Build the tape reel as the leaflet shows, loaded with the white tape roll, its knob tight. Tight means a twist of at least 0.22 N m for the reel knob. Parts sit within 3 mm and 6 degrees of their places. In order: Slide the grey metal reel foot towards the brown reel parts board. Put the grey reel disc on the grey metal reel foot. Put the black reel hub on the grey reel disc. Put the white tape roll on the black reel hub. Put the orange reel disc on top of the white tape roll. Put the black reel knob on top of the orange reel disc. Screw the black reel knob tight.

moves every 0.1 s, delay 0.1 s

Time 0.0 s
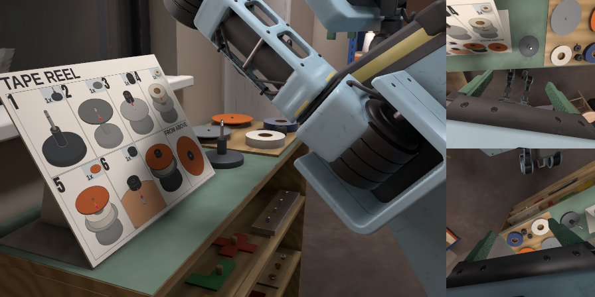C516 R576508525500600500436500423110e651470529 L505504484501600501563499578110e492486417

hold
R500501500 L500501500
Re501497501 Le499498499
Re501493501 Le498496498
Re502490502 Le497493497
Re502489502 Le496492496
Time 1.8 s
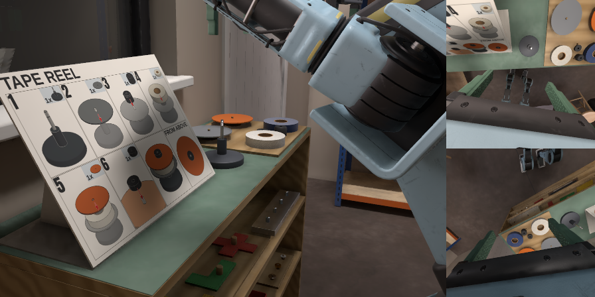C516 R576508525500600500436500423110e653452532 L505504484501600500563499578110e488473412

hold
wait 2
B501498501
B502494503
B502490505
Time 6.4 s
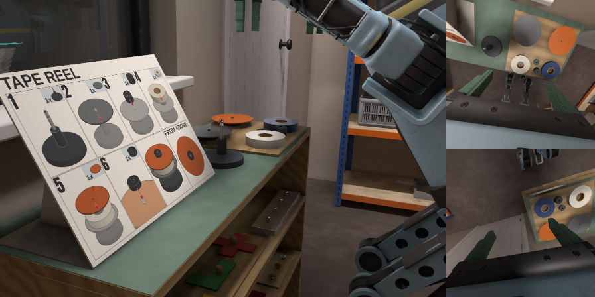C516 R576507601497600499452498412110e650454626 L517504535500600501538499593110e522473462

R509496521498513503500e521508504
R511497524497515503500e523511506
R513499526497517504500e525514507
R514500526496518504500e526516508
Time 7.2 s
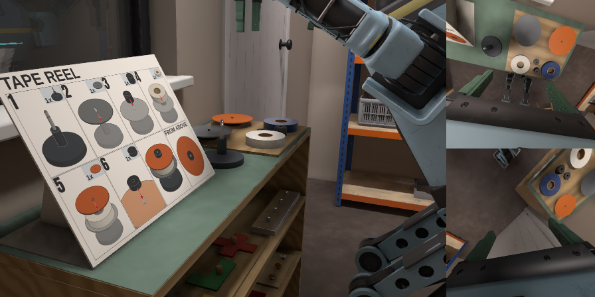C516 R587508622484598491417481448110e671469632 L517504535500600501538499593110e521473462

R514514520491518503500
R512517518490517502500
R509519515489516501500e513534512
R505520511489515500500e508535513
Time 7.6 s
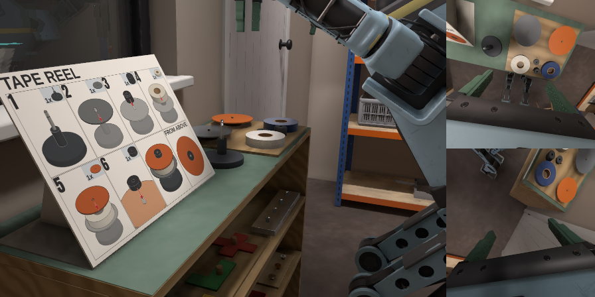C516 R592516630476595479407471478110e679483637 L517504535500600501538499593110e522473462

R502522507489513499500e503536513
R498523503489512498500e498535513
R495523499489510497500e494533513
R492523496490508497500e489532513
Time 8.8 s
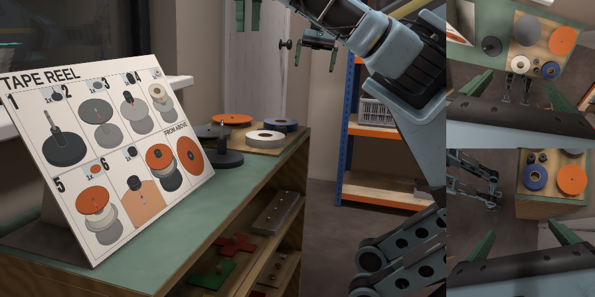C516 R579538620483589458402487512110e660516652 L517504536500600501538499593110e521473462

R487508486501500494500e474503505
R488506488502501495500e477500504
R490505488503501496500e481496503
R492503490503501496500e483496502
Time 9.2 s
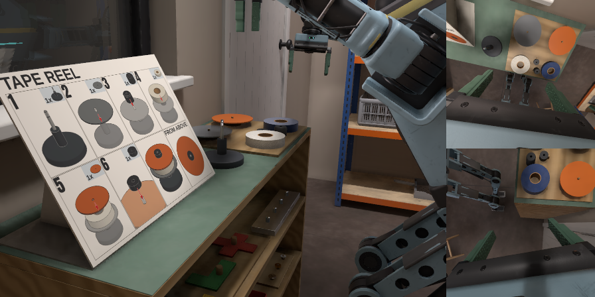C516 R574541615490592461401495513110e650516654 L517504535500600501538499593110e521473462

R493502492503500496500e484497502
R494502494503500497500e486497501
R496502495503501498500e492496501
R497501496
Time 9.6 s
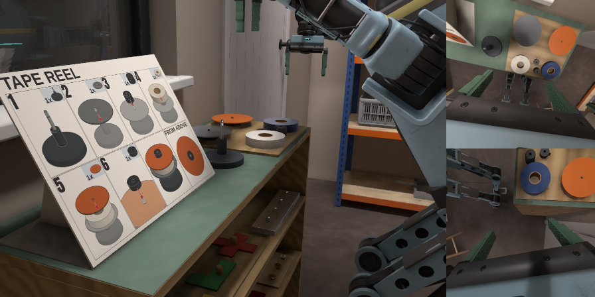C516 R571542612495594465401499513110e644514654 L517504535500600501538499593110e522473462

R498501497501500499500
hold
hold
hold
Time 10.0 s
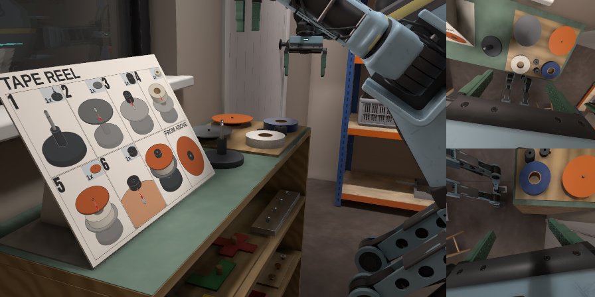C516 R571542611495594466401500513110e643514654 L517504535500600501538499593110e522473462

L496512491500495500460
L492525482500489500460
L489536475500484500460
L487540472500482500460e492516467
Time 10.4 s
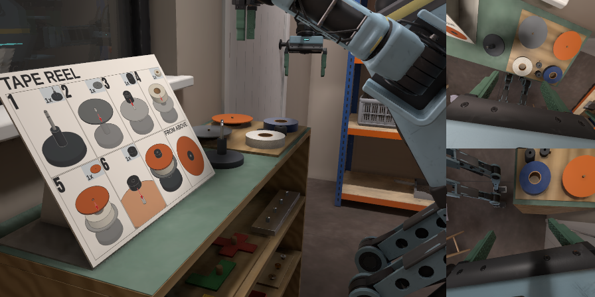C516 R571542611495594466401500513110e643514654 L514513529500600501524499597073e519477454

L487542470500482500473e494516466
L487542470500482500500e495518467
L487542470500481500500e496520469
L487542470500481500500e498520470
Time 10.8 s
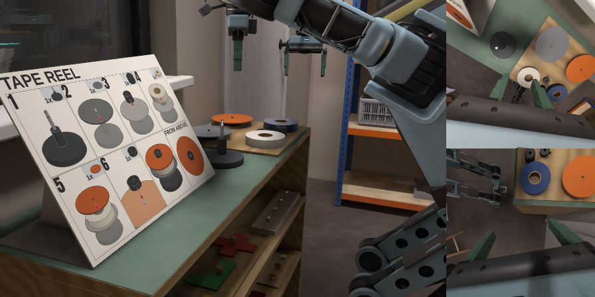C516 R571542611495594466401500513110e643514654 L508534514500600500493499600046e516485440

L487542469500482500500e500520471
L487539470500482500500e502519471
L488532473500484500500
L490523477499488500500
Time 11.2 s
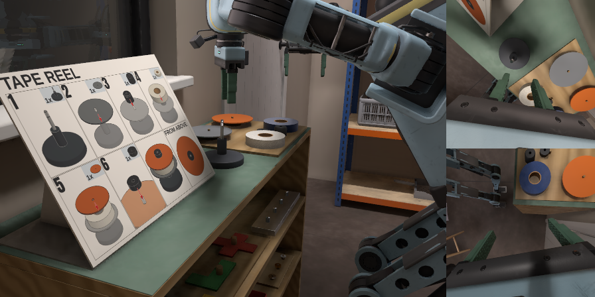C516 R571542611495594466401500513110e643514654 L503548503500600500470500596046e517493428

L493513484499492500500
L496507491500496500500
L498502497
hold
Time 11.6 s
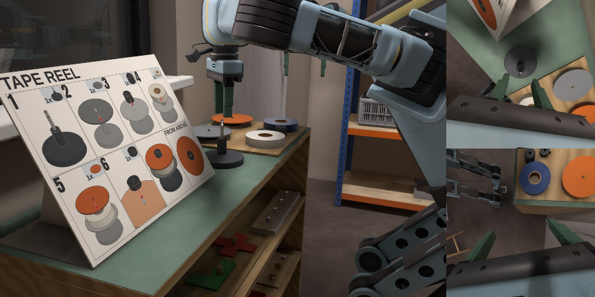C516 R571542611495594466401500513110e643514654 L501552499500600500463500593046e518496424

L500500500
hold
L500501500
L498510499
L497520498
L497527498500499499500
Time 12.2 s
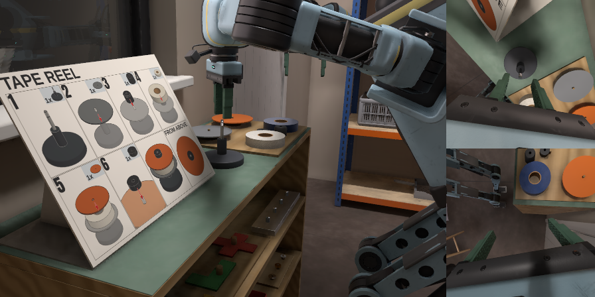C516 R571542611495594466401500513110e643514654 L500555498500600500463500593046e517498423

L499529499
L500530500500500500500e498508500
L500529500
L500524500
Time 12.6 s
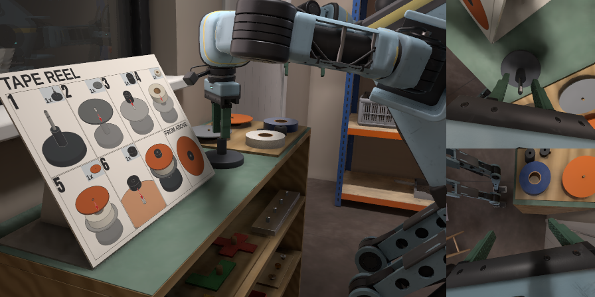C516 R571542611495594466401500513110e643514654 L500568498501600500463500593046e516502424

L501519500
L501510500
L500503500
hold
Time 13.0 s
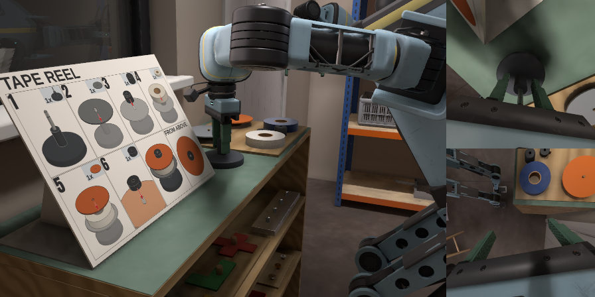C516 R571542611495594466401500513110e643514654 L500574498500600500463500593046e515505424

hold
L500500500500500500468
hold
hold
hold
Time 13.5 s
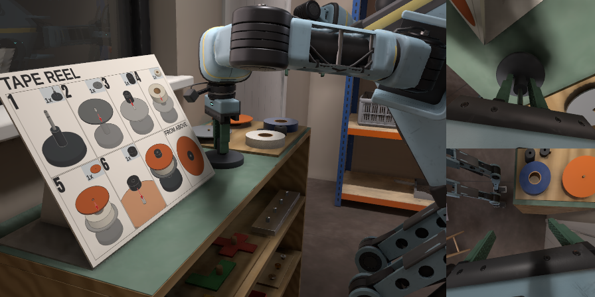C516 R571542611495594466401500513110e643514654 L500574498500600500463500593024e516505424

hold
hold
L504494501
L510489502
L518488504
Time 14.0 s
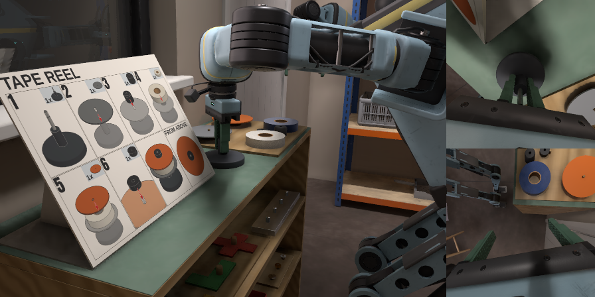C516 R570542611496594466401500513110e643514654 L502574498501600499463501593024e516505424

L522491506
L519493505
L512496503
L505501502
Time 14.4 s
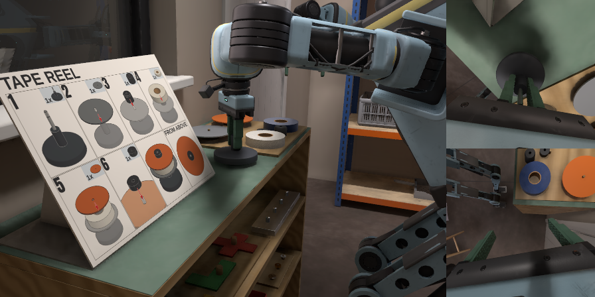C516 R571542611495594466401500513110e643514654 L509572500500600500463500593024e516504425

L502504501
L501501500
hold
hold
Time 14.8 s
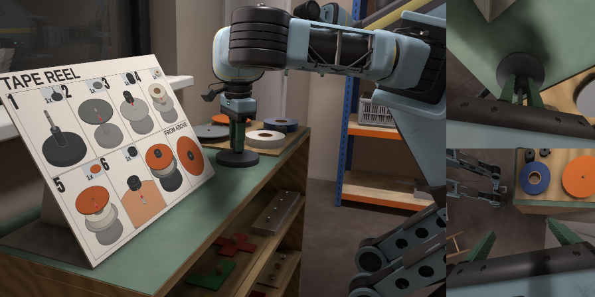C516 R571542611495594466401500513110e643514654 L510574500500600500463500593024e515505425

R487504492500501500472 L501500500500500500540
R473509484500502500500 L501498500500500500540
R462513478500503500500 L501485500499500499540
R456514475500503500500 L500470500499500499540e503484499
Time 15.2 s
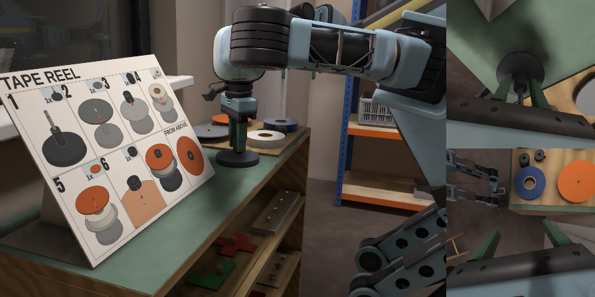C516 R561546605495594466401500516082e632515654 L510572500500600500463500593052e515504425

R454515473500503500500 L499459500500500500530e505479498
R454515472500504500500 L498455501500499500500e505479500
R454515472500504501500 L493464507501494498500
R453515473500504501500 L487476515503489497500
